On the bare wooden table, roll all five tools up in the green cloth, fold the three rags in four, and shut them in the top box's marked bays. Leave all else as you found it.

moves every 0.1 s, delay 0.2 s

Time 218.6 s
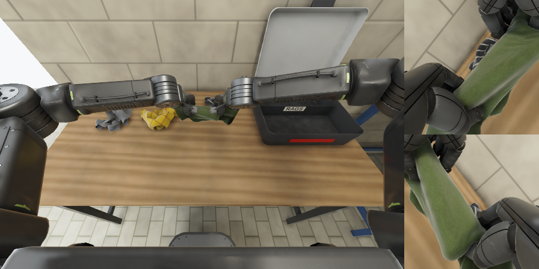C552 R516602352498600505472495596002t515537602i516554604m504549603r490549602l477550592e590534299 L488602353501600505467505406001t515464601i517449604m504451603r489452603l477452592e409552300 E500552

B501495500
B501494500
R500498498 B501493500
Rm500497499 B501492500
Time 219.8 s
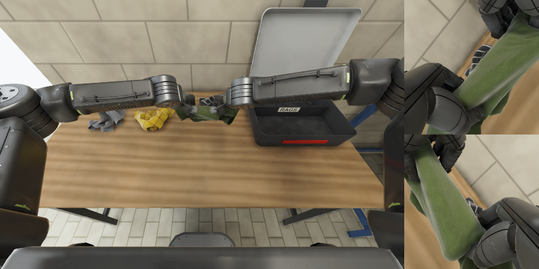C552 R516602352498600505472495596002t515537602i516554604m504548604r490549602l477550592e590534299 L488602353501600505467505406001t515464601i517449604m504451603r489452603l477452592e409552299 E500552

B502490500
B502491500
B502492500
B502492500
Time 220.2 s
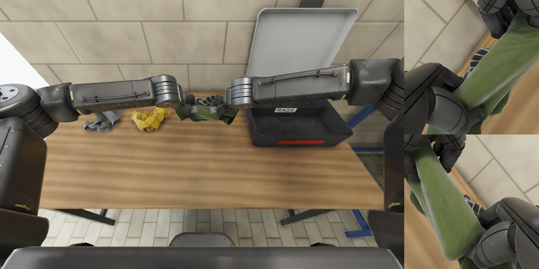C552 R516602352498600505472495596002t515537602i516554604m504548604r490549602l477550592e590534299 L488602353501600505467505406001t515464601i517449604m504451603r489452603l477452592e409552300 E500552

B502493500
B501494500
B501495500
B501496500
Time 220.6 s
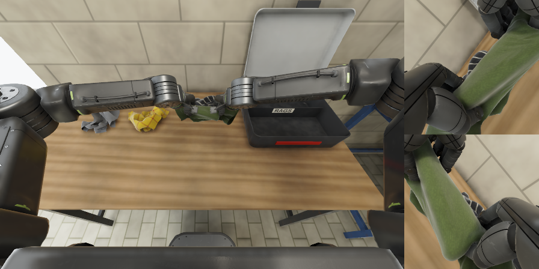C552 R516602352498600505472495596002t515537602i516554604m504548604r490549602l477550592e590534299 L488602353501600505467505406001t515464601i517449604m504451603r489452603l477452592e409552300 E500552

hold
hold
R499499499500499499500 B500499500
hold
